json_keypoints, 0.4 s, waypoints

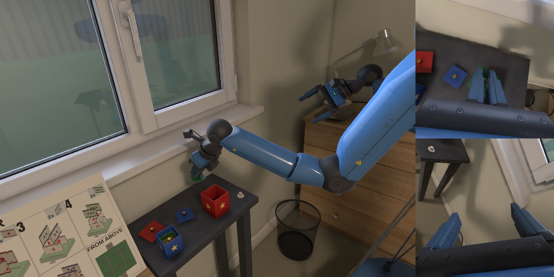R 478 35 262, 68 46 -57, 69 -11 72, 94. L 567 518 144, 56 13 -82, 22 -97 0, 11. Base. Camera -62 825 593, 78 -46 -42, -55 -83 -11
{"right": {"points": [397.3, -21.1, 330.5, 439.3, 40.9, 220.8, 517.5, 28.2, 302.8]}, "left": {"points": [499.6, 502.1, 242.2, 570.4, 502.6, 144.1, 563.4, 532.6, 144.1]}, "base": [0.0, 0.0, 0.000]}

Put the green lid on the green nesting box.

{"right": {"points": [397.1, -20.9, 330.6, 439.1, 41.1, 220.9, 517.3, 28.4, 302.9]}, "left": {"points": [442.0, 590.1, 232.1, 510.6, 603.2, 133.5, 500.3, 628.6, 133.5]}, "base": [-0.1, 0.1, 0.000]}
